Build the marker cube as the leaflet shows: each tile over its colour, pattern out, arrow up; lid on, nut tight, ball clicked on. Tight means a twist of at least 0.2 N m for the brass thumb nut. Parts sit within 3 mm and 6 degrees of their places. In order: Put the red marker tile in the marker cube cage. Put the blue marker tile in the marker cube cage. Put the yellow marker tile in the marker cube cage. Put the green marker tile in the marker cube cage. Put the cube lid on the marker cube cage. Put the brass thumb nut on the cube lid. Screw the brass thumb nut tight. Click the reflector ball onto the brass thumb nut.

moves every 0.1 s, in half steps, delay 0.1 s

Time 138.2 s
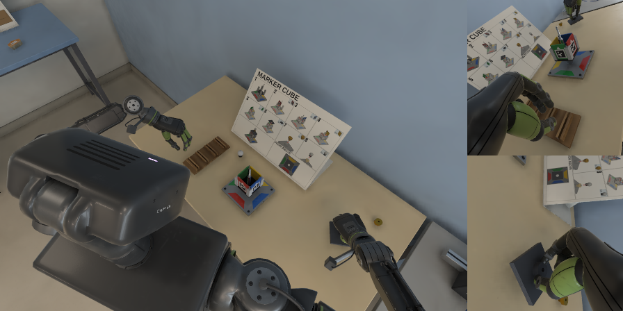C556 R584707316533594510470500595009t515530624i516563625m507544568r490540560l479540554e574625223 L446692389519596478402520504013t515467624i523439626m506439625r490460566l479461560e354656358

R419450547500470500500i503483494m500500497r500501498l500501498
R417452547500470500500
R417450547500470500500
R417448547502470502500t502518495m500501498r500501498l500501499
R417450545502470502500
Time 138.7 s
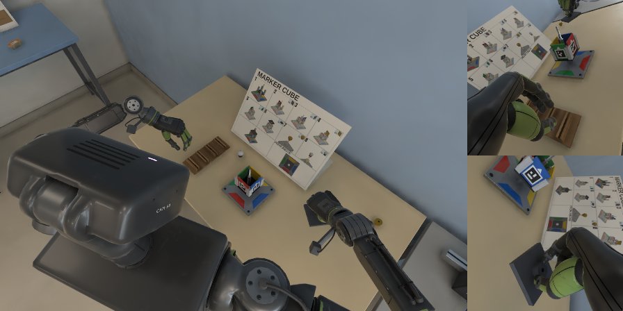C556 R562694329529594519445500584009t515529624i516563625m507544564r490541558l478541552e577625229 L446692389519596478402520504013t515467624i523439626m506439625r490460566l479461560e354656358

R417450545500470500500
R419450545500470500500t503518494r499502499
R419450547500470502500e521494581 Le500498500
R419450545500470502500
R419448547500470500500
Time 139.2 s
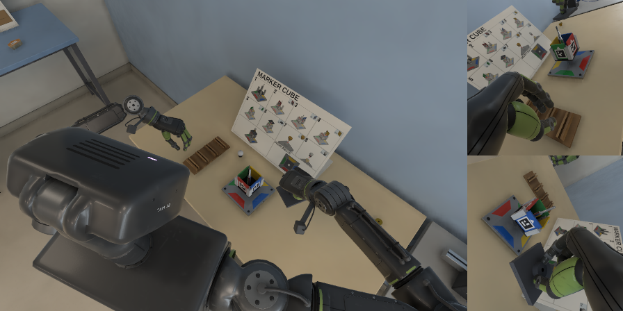C556 R540681342522594526424500565009t515529624i516563625m507545563r490543556l478542551e583626247 L446692389519596478402520504013t515467624i523439626m506439625r490460566l479461560e354656358

R417456547500470500500
R415462547502468500500
R415474547500468500500e491484606
R415486547500470502500e481486609
R429502540502476502500
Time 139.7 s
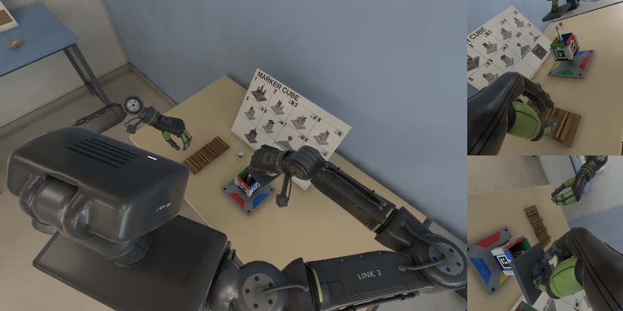C556 R517672355514594531409501540009t516530624i516563625m507545563r490543556l478542551e584623274 L446692389519596478402520504013t515467624i523439626m506439625r490460566l479461560e354655358

R455514523502484502500
R480516509502492500500
R494506500502496500500 L502496496
hold
hold
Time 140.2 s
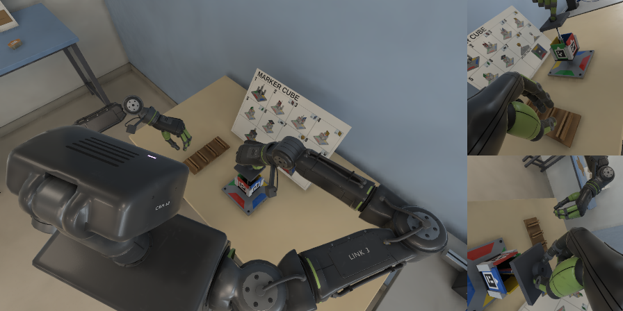C556 R508674360510594533405500530009t516530624i516563625m507545563r490543556l478542551e581623287 L446692389519596478402520504013t515467624i523439626m506439625r490460566l479461560e354655358

hold
hold
hold
R502500498
hold
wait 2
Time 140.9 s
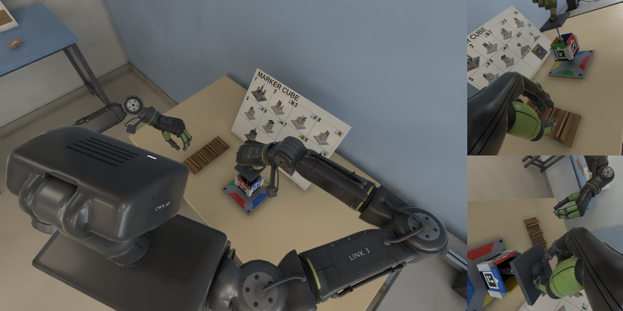C556 R508674360510594533405500530009t516530624i516563625m507545563r490543556l478542551e581623287 L446692389519596478402521504013t515467624i523439626m506439625r490460566l479461560e354655358

R502506498500506500500
R502516498502510502500
R500520496
R500518496
R500512498
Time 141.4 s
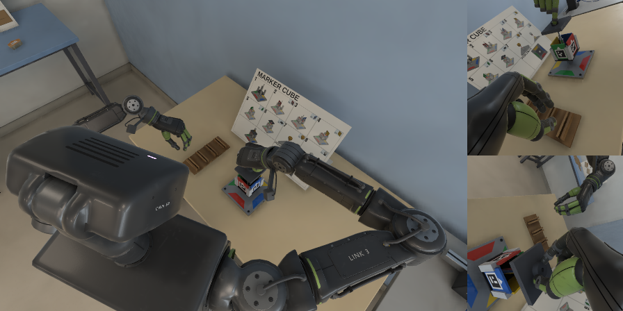C556 R508678360511594533406499534009t516530624i516563625m507545563r490543556l478542551e581625286 L446692389519596478402521504013t515467624i523439626m506439625r490460566l479461560e354655358

hold
hold
Rt503517495
R500500498
R500512498
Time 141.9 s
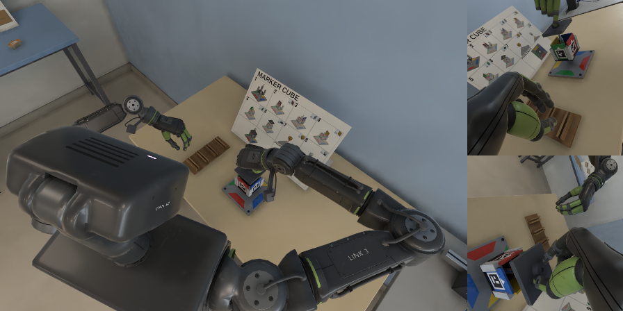C556 R508679361511594533406499534010t516529624i516563625m507545563r490543556l478542551e581626287 L446692389519596478402521504013t515467624i523439626m506439625r490460566l479461560e354655358

R500528498
R500538498
R500540498
R500532496
R500520498
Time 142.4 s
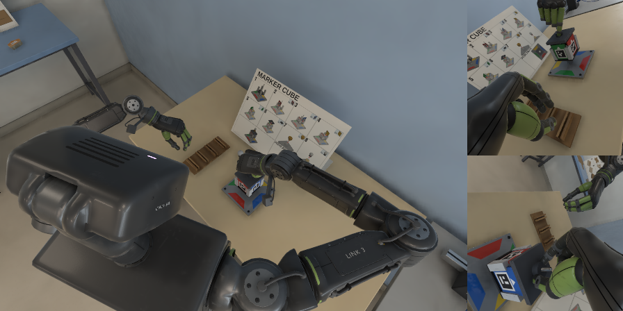C556 R509688361511594533406499534010t517529624i516563625m507545563r490543556l478542551e581630287 L446692389519596478402520504013t515467624i523439626m506439625r490460566l479461560e354655358

R500508498
hold
hold
R500498498t501513496i501487496
Rt500505499i500496499
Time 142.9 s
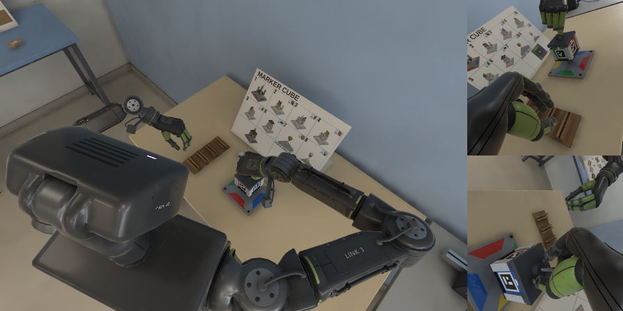C556 R508690361511594533406499534010t517529624i516563625m507545563r490543556l478542551e581631287 L446692389519596478402521504013t515467624i523439626m506439625r490460566l479461560e354655358

R500496498t500499500i500501500
R500492498t501497500i501503500
R500474498t501495500i501504500
R502454498t499490500i500511500m500499505r500498504l501498502e502474498
R504434498t498493500i499508500m500499506r500499504l500499503e504462496
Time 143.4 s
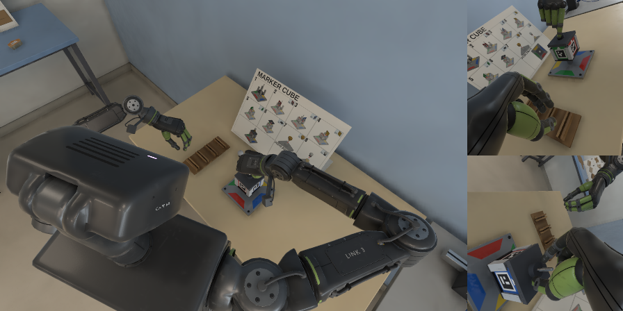C556 R509686361511594533406499534016t517525624i516567626m507545563r490543556l478542551e581630287 L446692389519596478402520504013t515467624i523439626m506439625r490460566l479461560e354655358

R514426496498504500500m500500506r500498507l500498506
R546444485496512502500m499500506
R577472476494520502500m499500505r500500503l500500503
R595498469492522504500r500500502l501500502
R599512469492524504500m500500502r500500502
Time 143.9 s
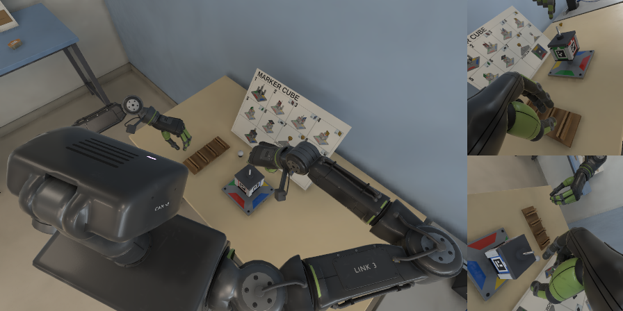C556 R520674357513595529410499544025t515519624i515574626m506544573r490541564l478540558e583623278 L446692389519596478402521504013t515467624i523439626m506439625r490460566l479461560e354656358

R599522471492524504500
R597526471492524504500r500500501l500500501
R597526471492524504500r500500501e500502436
R595526471492524502500e496498444
R597526471492524504500
